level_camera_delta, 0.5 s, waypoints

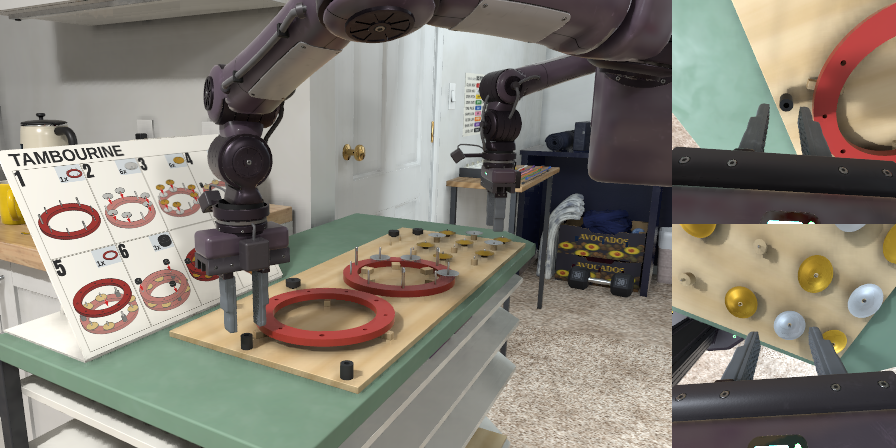R 342 263 1194, 0 100 0, 3 0 100, 51. L -118 281 698, 0 100 0, 83 0 55, 30. Base. Camera 334, 0 22 98, 100 0 0

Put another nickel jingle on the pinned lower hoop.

R502518507501500500500 L499501500 B500500500
